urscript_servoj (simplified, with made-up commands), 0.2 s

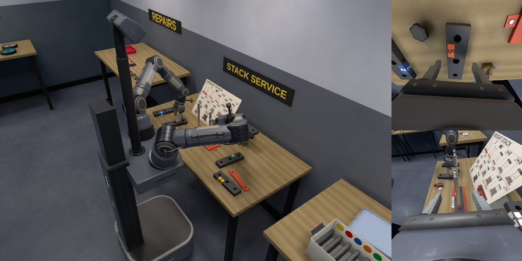R joints 35 65 50 92 1 40 83, 511 -6 971, -1 91 -42, 100 0 0, 76. L joints 31 55 8 83 -42 55 -6, 446 397 787, -25 5 -97, -21 -98 0, 76. Torso joints 561. Base. Camera -383 -1133 1897, 45 68 -58, 84 -55 0
right: servoj([0.6132, 1.1286, 0.8770, 1.6067, 0.0240, 0.7040, 1.4520])
right: rq_move(79)
left: servoj([0.5333, 0.9680, 0.1403, 1.4430, -0.7407, 0.9549, -0.1094])
left: rq_move(79)
set_torso([0.561])
set_base([0.000, 0.000, 0.0000])

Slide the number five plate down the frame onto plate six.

right: servoj([0.6134, 1.1295, 0.8769, 1.6061, 0.0238, 0.7044, 1.4512])
left: servoj([0.5441, 0.9790, 0.1345, 1.4354, -0.7367, 0.9472, -0.1062])
set_base([0.000, 0.000, -0.0001])
